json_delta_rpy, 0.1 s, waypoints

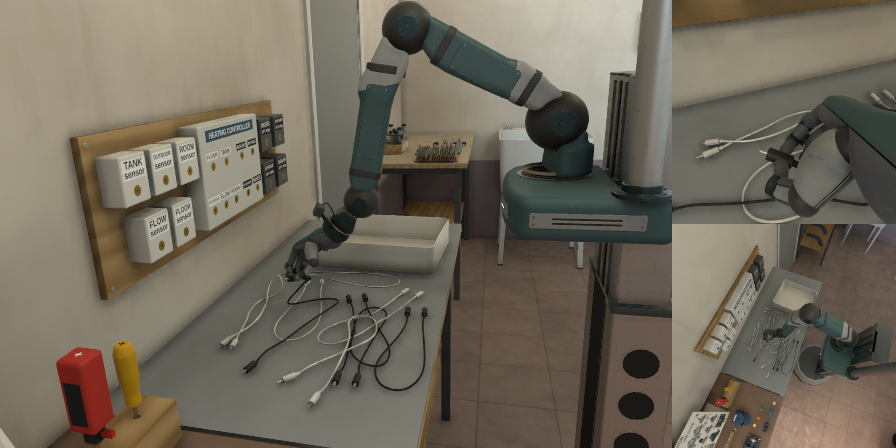R 594 112 111, 25 57 -78, 77 -60 -20, 2, tips 17 34 106, 18 57 108, 7 45 63. Base. Camera 173 1135 566, 28 -92 -28, -96 -28 -5

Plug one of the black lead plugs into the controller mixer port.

{"arm": {"position": {"x": 23.9, "y": -56.5, "z": 27.2}, "rotation": {"roll": 2.4, "pitch": 3.6, "yaw": -9.4}, "grip": 0.00, "thumb": {"thumb_x": 0.4, "thumb_y": 4.7, "thumb_z": -2.7}, "index": {"index_x": 1.0, "index_y": -6.7, "index_z": -3.7}, "middle": {"middle_x": 0.0, "middle_y": 0.0, "middle_z": -0.1}}}
